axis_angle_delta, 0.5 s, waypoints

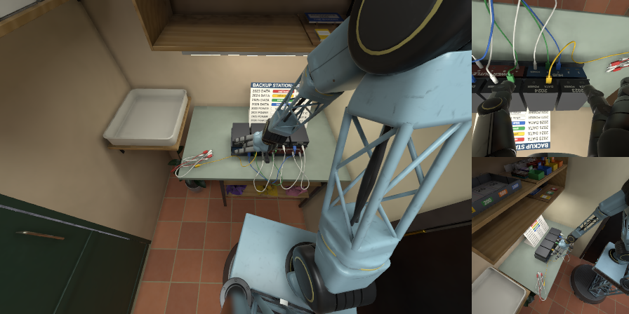R 553 253 190, 38 19 -91, -30 95 7, 138, tips 0 -84 179, 30 125 157, 0 78 182, -30 122 159. Base. Camera 8 223 899, 53 16 -83, 28 -96 0

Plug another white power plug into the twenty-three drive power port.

position: 0.0 0.0 0.0; gripper: 7.8; thumb: 0.0 2.7 0.6; index: 0.0 0.0 0.0; middle: 0.0 -3.4 0.3; ring: 0.0 0.3 -0.3
base: 0.0 0.0 0.0
